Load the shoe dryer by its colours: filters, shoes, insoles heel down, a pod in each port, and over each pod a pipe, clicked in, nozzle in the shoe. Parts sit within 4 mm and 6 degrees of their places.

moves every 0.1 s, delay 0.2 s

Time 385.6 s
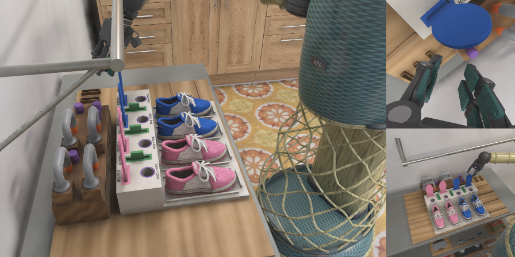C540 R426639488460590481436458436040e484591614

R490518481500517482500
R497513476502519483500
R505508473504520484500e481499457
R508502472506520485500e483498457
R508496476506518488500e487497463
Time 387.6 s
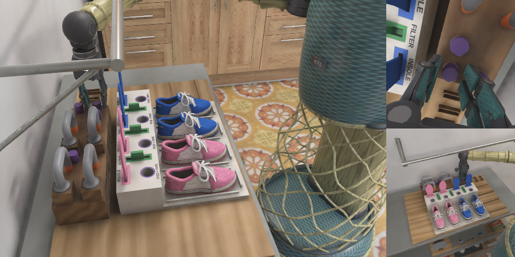C540 R424654470500600499402500481027e469594582

hold
hold
R500499499501500500494
hold
hold
R501500500
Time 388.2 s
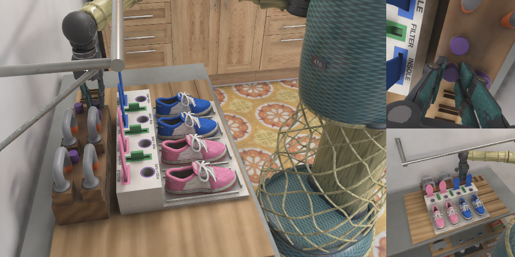C540 R424654470500600500402500481025e469593581

hold
hold
R500487499
R500476499499500501500
R500476496498501506500
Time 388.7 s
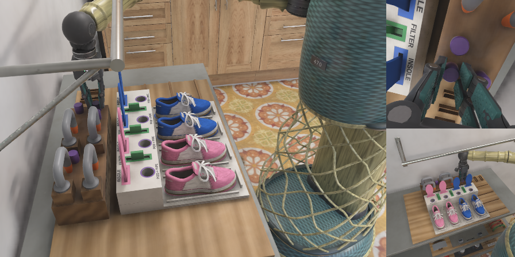C540 R424652470500600500402500481025e469592581

R500483492498502512500e502495505
R499491489498503516500
R498494488497503518500
R498492488496503519500
R500489488495503519500e502497505
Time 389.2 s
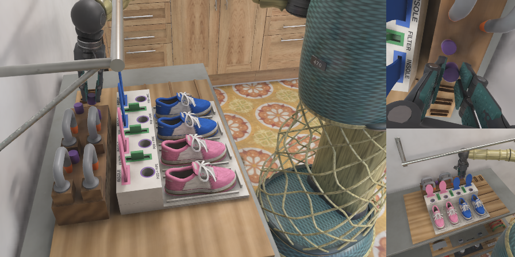C540 R423644466478597496404477486025e470588583

R502486487495503518500e501498502
R503482486496503518500e500495499
R508476484496503518500e499492494
R514471482496502518500e499489492
R524468480498501514500e498485487
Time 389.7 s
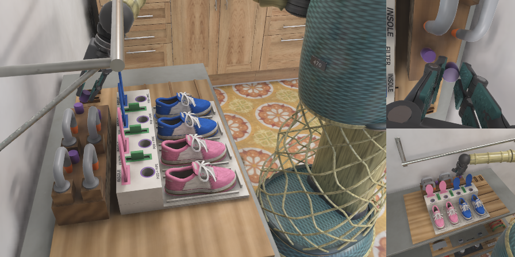C540 R425635458446584490417445494025e471585584

R532466478501499509500e497482480
R538467475504498502500e496479473
R541471474506497495500e496479469
R544482473506497489500e496483465
R546496472505498486500e495492464
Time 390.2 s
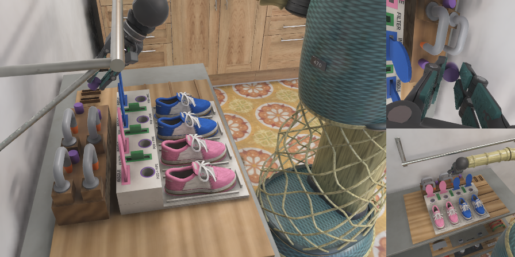C540 R442618447437577490424436491025e469576572

R544510469505498484500e494500461
R540519467504498483500e494506460
R533525462503499483500e495510456
R526528459503499484500e496514454
R519531456502499485500e497519454
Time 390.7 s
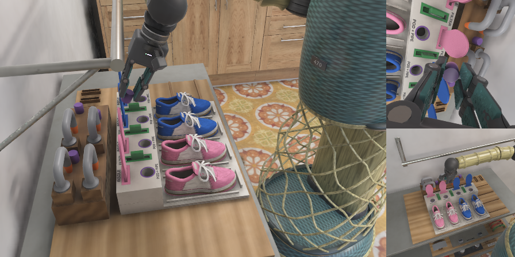C540 R464623430460592495410460484025e467575551

R513531455501499485500e498523457
R510532455501499485500e500525457
R508532457501500487500e502525459
R506530463500500489500e503523465
R503523472500500491500e503519475
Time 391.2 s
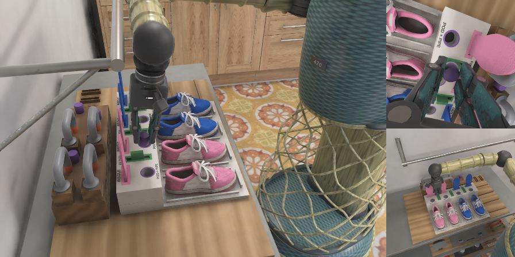C540 R472640406487599500403487482025e467587526

R501512486
R500504496
R500500500499500500500
hold
hold
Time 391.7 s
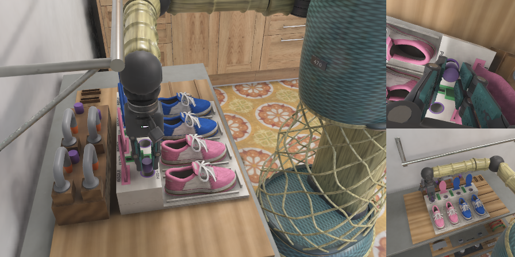C540 R473647399495600499402495482025e468592519

R499504502499501500500
R499508504498501499500
R499511503498501499500
R500511501
R501512500
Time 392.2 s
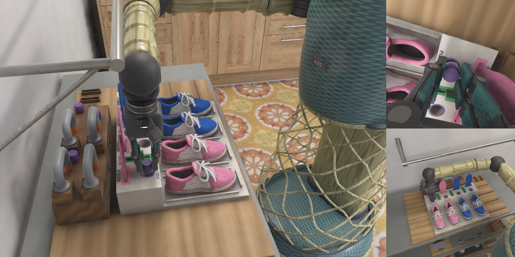C540 R473650400496600497402496483025e467594521

R501512500e500508498
R500508500e500508498
hold
hold
hold
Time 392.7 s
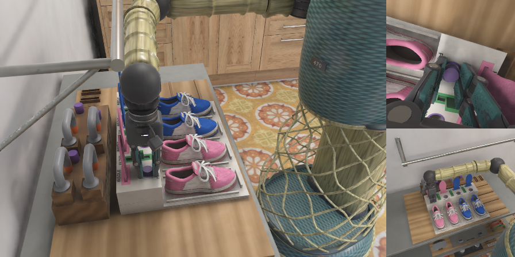C540 R473654400497600497402496483025e467597521

R500500500500500500511
hold
hold
hold
hold
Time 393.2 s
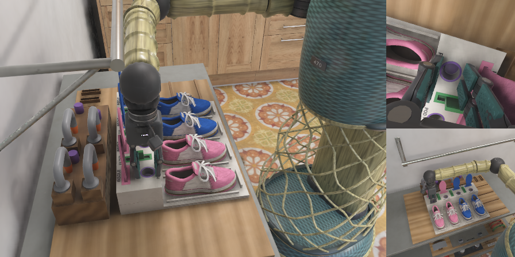C540 R473654400496600497402496483036e467597521

hold
R501488500
R501474502500500501500
R502462511499500506500e499478512
R502458522498501511504e498476523
R499456531498502514500e498471532
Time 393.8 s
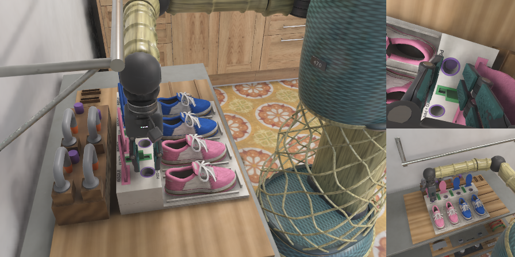C540 R473645401493600497402492483036e467591523

R494457535498502516500e500468535
R486462536497501517500e501472539
R477466537497500517500e502478541
R468471536497500517500e503482541
R463478535497500517500e503490542
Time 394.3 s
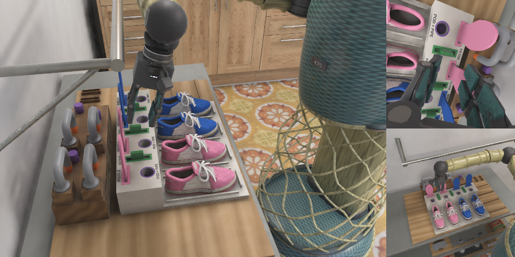C540 R467623420463593491408462487040e467576543

R459486533498500516500e503496541
R456493533498500515500e504500541
R456503534498500514500e504508542
R459512535498500512500e505512541
R462521535498500508500e505516538
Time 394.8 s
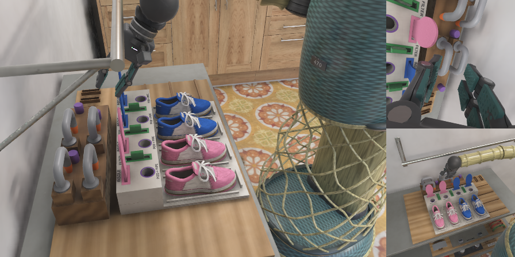C540 R444616438439578486423437489040e468575566

R463524534e506516536
R466529532500500497500e506516531
R469533529502500491500e505516524
R473533524503500486500e502515512
R478531518504500482500
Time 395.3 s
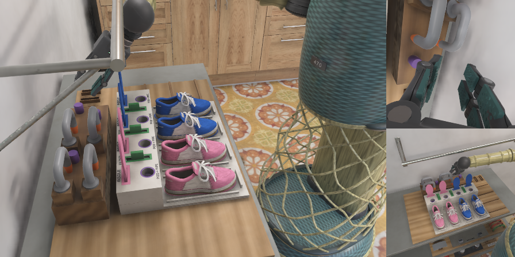C540 R425631456438577486423437490040e471583584

R483527513504500481500
R486523511504499482500
R488518509504499482500e496506489
R490513508504499481500e495508486
R492507506504499481500
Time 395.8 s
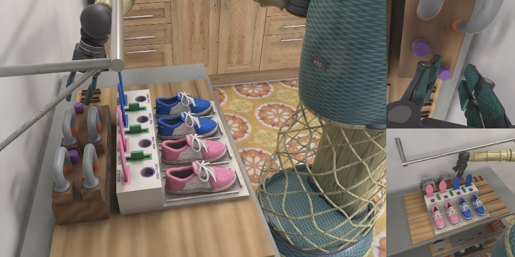C540 R415645464468594492407467485040e470588583

R494502505504499482500
R495496504504499485500
R497493503503499489500
R499494502502499494500
hold
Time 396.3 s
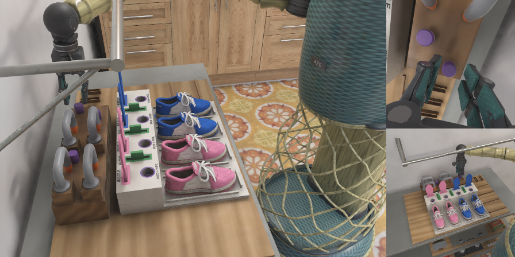C540 R411646467498600499402498482040e468588574

hold
R500500499
R500501499
R500508500e500506501
R500516501e500509502
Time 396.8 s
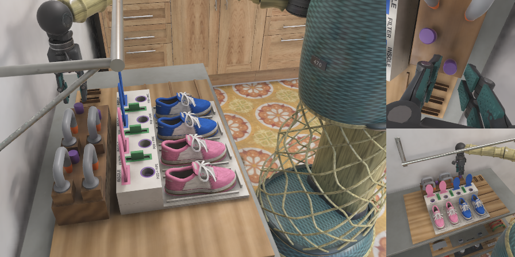C540 R411646467500600500402500481040e468588573

R499519502500501500500e500508502
R499516501e500509502
R501510500e500505501
R501503500e500502501
hold
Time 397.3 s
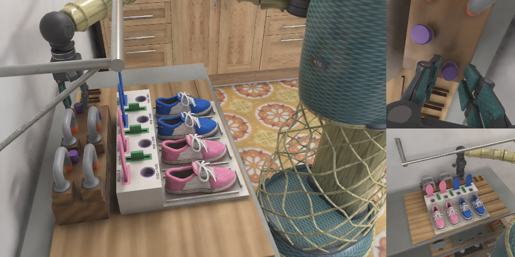C540 R411654467500600500402500482040e467592573

R500499500500500500480
hold
hold
hold
hold
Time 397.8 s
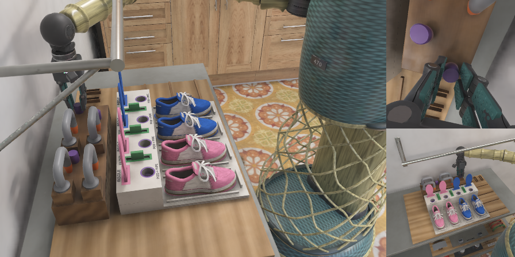C540 R411654468500600500402500482024e467593574

hold
R501487499500500500494
R501476499500500501500
R504478497499500506500
R508487495497501511500
R510494493496502515500e505498518
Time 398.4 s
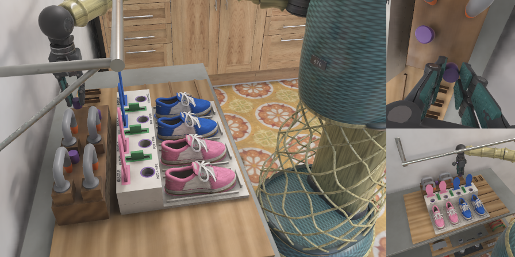C540 R411647467497600499402496482024e468589575

R511496492496502517500e505501518
R512495490495502518500
R513490490495502518500
R514485490495502518500
R515480488495502518500e503495508
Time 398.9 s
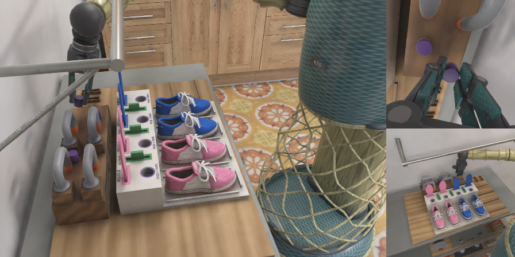C540 R417644463466593491407465487024e470587583

R518475486495502518500e501495501
R522471483496502517500e500491497
R529468480498500513500e499485491
R535467478500499509500e497485484
R537467477502498503500
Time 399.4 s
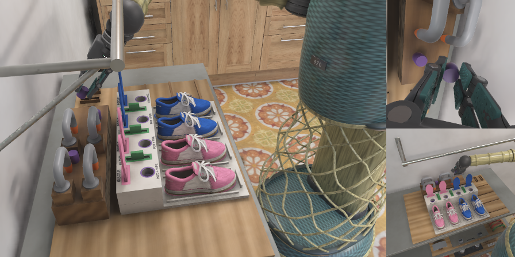C540 R428629455438577485423437494024e471582583

R538470477504497497500
R541480476506497490500e496483470
R544491476506497485500e496488468
R542510479506498482500e495498471
R538524484505498481500e494509477
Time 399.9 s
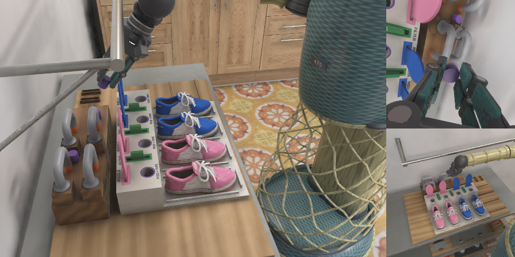C540 R450617443446583488418444486024e469573569

R531535485504499480500e494515477
R524540483504500480500e494519475
R517542479504500480500e493526474
R511542476503501481500e494527472
R507537478503501484500e496522473
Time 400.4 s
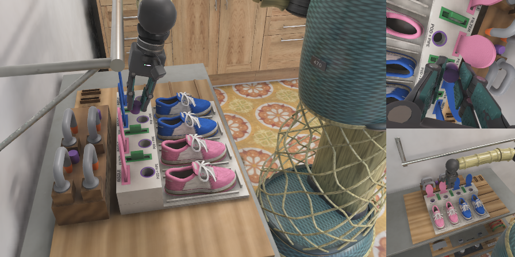C540 R466635433478597495404477481024e466581555

R504528483502501489500e498518479
R502514490501501494500e499511488
hold
hold
hold
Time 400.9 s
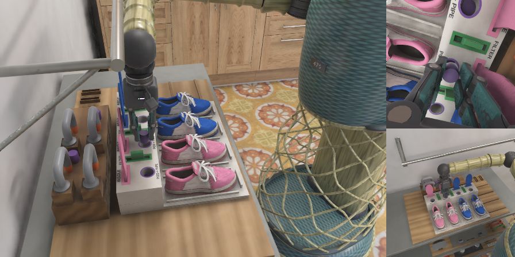C540 R468647426496600500402496482024e465589546

R500505501499500500500
R501509502499501500500
R501510502
R500510501
R500512500e499509502
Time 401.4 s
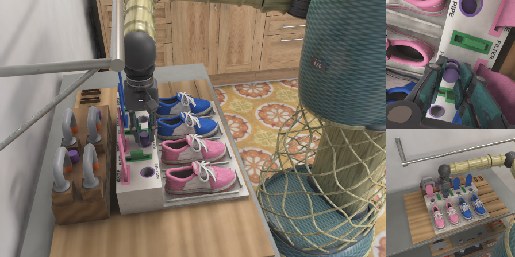C540 R468650426496600498402496483024e465590547

R501512500
R501507500
hold
R500499500
hold
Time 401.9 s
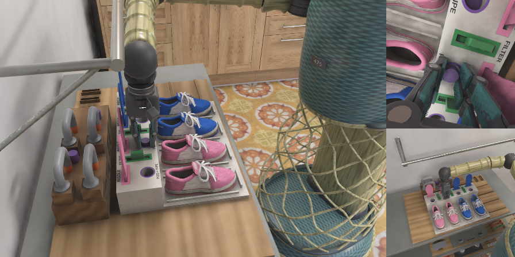C540 R468655427496600499402496483024e465593547

hold
hold
R500499499500500500512
hold
R501500500
hold
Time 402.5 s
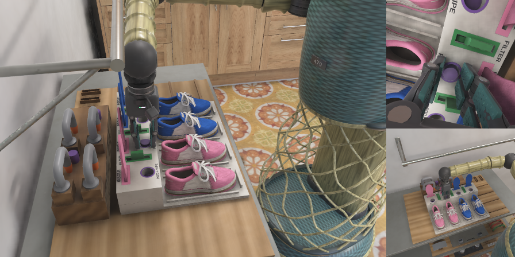C540 R468654426496600498402496483036e465593547

R500500500
hold
hold
hold
R501488500
R501474501500500501500e501487501
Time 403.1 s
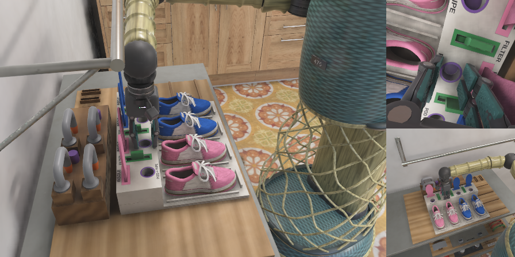C540 R468655427496600498402496483036e465593547

R501462508499499506500e502480511
R502456516497499511504e503477521
R498454522496499515500e505472528
R491457526496499517500e507473531
R481460527496500518500e507480534
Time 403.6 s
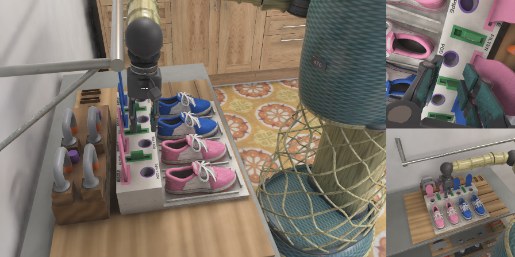C540 R468637431484599495403484483040e466582556

R473464527496500518500e508483534
R466470528496501518500e509487536
R462476529496501518500e509495537
R458486529495501517500e509503538
R456498529495501516500e508511537
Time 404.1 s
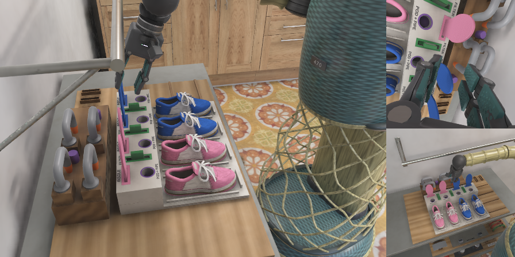C540 R454618446453587487414451486040e470574575

R459515526496501512500e507517532
R462529522497501507500e506519526
R467539514500501499500e502519514
R471541507502501491500e498516502
R480537500503500486500e495512491
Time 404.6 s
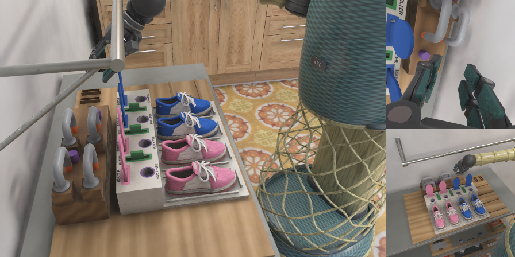C540 R431626460437576482425435491040e473582590

R489531498504499483500e494510486
R498526498505499482500
R502522499505499482500
R505518500505499482500
R507514500505499482500
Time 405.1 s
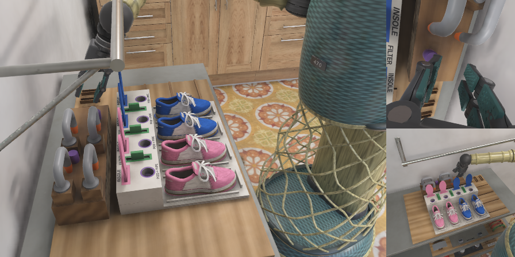C540 R425642460460591489410459486040e471586584

R506508498505499482500e494506481
R503503495505499483500
R500499494504499485500
R500495495503499489500
R500495497502500494500
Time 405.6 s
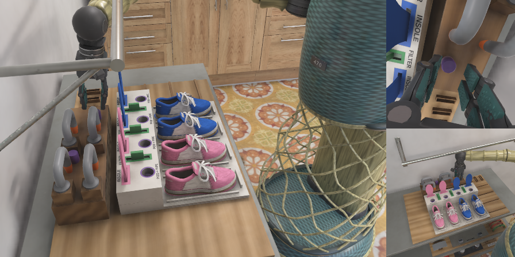C540 R427647459492600497402492482040e468588574

hold
hold
hold
hold
hold
